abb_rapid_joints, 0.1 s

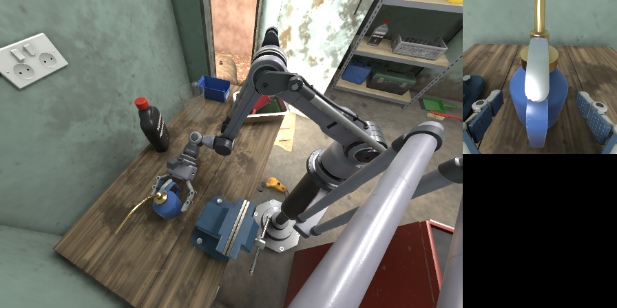R joints -32 61 160 67 80 95, 319 456 37, -34 86 -38, 93 36 0, 106. Camera 50 429 580, 40 -40 -83, -71 -71 0
MoveAbsJ [-32.3,60.6,159.7,67.0,79.9,94.5], vmax, fine, tool0;
g_MoveTo 105.8;

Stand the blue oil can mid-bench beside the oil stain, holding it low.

g_MoveTo 65.8;
